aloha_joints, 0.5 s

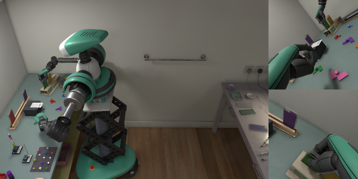R joints 13 50 -11 113 47 -63 26, 504 -266 106, 2 20 -98, 100 6 4, 0, tips 16 39 124, 22 52 126, 4 49 124, -13 47 122, -28 49 109. L joints 61 83 -100 125 48 9 7, 369 145 74, 29 -41 -87, -50 71 -50, 0, tips 33 -78 94, 29 -110 121, 5 -40 64, -10 -37 58, -22 -37 54. Torso joints 255. Base. Camera -348 1343 1322, 4 -79 -61, -100 -5 0
[1.067, 1.442, -1.751, 2.190, 0.844, 0.161, 0.122, 0.00, 0.033, -0.078, 0.094, 0.029, -0.110, 0.121, 0.005, -0.040, 0.064, -0.010, -0.037, 0.058, -0.022, -0.037, 0.054, 0.220, 0.871, -0.184, 1.975, 0.814, -1.091, 0.453, 0.00, 0.016, 0.039, 0.124, 0.022, 0.052, 0.126, 0.004, 0.049, 0.124, -0.013, 0.047, 0.122, -0.028, 0.049, 0.109, 0.255, 0.000, 0.000, 0.000]

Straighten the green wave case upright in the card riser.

[1.067, 1.442, -1.752, 2.190, 0.843, 0.162, 0.123, 0.00, 0.033, -0.078, 0.095, 0.029, -0.109, 0.122, 0.005, -0.040, 0.064, -0.010, -0.037, 0.058, -0.022, -0.037, 0.055, 0.231, 0.867, -0.192, 1.967, 0.815, -1.101, 0.451, 0.00, 0.017, 0.055, 0.118, 0.020, 0.041, 0.122, 0.004, 0.047, 0.123, -0.013, 0.047, 0.122, -0.028, 0.049, 0.109, 0.255, 0.000, 0.000, 0.000]
